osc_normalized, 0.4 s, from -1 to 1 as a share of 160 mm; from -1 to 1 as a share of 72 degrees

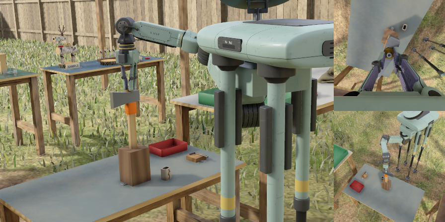R 770 222 422, 0 1 -100, -76 -65 0, 20. Base. Camera -1097 818 784, 90 -37 -24, -39 -92 -4

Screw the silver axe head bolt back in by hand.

[-0.001, 0.002, 0.001, -0.008, -0.005, 0.660, 0.66, 0.000, 0.000, 0.000]
